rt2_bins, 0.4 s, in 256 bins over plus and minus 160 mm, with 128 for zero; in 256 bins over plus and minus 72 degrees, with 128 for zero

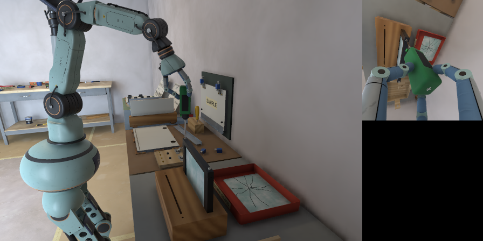R 484 -275 1224, 38 -10 -92, 89 -22 40, 43, tips 0 -27 145, 21 19 145, -30 15 146. Base. Camera 252 -1063 1374, 25 92 -30, 96 -27 -2

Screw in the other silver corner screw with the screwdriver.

0 128 128 129 128 127 130 205 127 127 128 128 125 127 128 130 128 128 128 128
